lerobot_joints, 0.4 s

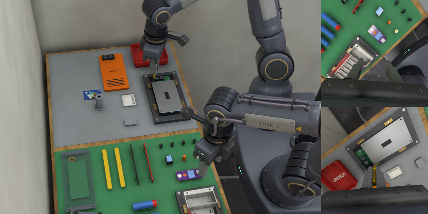R joints 9 19 22 99 -28 70 -138, 438 -210 92, 0 0 -100, 32 95 0, 7. L joints -27 -2 -6 119 -20 72 -14, 311 178 121, 0 0 -100, -68 -73 0, 54. Torso joints 398. Base. Camera 512 827 1069, -7 -67 -74, -100 5 4
{"right_j1.pos": 9.2, "right_j2.pos": 18.9, "right_j3.pos": 22.2, "right_j4.pos": 99.1, "right_j5.pos": -28.3, "right_j6.pos": 70.4, "right_j7.pos": -137.8, "right_grip.pos": 7, "left_j1.pos": -27.2, "left_j2.pos": -1.7, "left_j3.pos": -6.0, "left_j4.pos": 118.6, "left_j5.pos": -19.8, "left_j6.pos": 71.7, "left_j7.pos": -13.9, "left_grip.pos": 49, "t1.pos": 397.9, "forward.pos": 0.0, "left.pos": 0.0, "turn_left.pos": 0.0}

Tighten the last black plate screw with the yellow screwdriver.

{"right_j1.pos": 5.7, "right_j2.pos": 19.0, "right_j3.pos": 17.5, "right_j4.pos": 99.6, "right_j5.pos": -27.0, "right_j6.pos": 68.8, "right_j7.pos": -110.7, "right_grip.pos": 4, "left_j1.pos": -27.2, "left_j2.pos": -1.6, "left_j3.pos": -6.0, "left_j4.pos": 118.6, "left_j5.pos": -19.8, "left_j6.pos": 71.7, "left_j7.pos": -13.9, "left_grip.pos": 49, "t1.pos": 397.7, "forward.pos": 0.0, "left.pos": 0.0, "turn_left.pos": 0.0}
